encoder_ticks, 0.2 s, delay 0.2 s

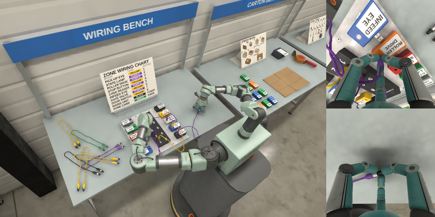R joints 71 42 -81 104 -140 110 -31, 479 -208 13, -1 0 -100, -54 -84 1, 12, tips 0 -16 131, 10 5 129, -12 9 131. L joints 74 62 -75 107 -134 112 82, 457 352 68, 1 0 -100, 27 96 0, 8, tips 0 11 146, 10 -5 146, -12 -7 146. Torso joints 373. Base. Camera -163 764 1332, 48 -42 -77, -58 -81 9
2859,2522,1129,3232,459,3299,1693,12,0,-16,131,10,5,129,-12,9,131,2886,2751,1189,3267,520,3325,2980,8,0,11,146,10,-5,146,-12,-7,146,373,0,0,2048

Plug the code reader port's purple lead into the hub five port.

2880,2523,1148,3243,460,3343,1676,0,0,-9,128,7,3,127,-5,1,125,2877,2749,1187,3263,519,3317,2981,0,0,-5,137,-11,7,132,8,4,133,373,0,0,2048
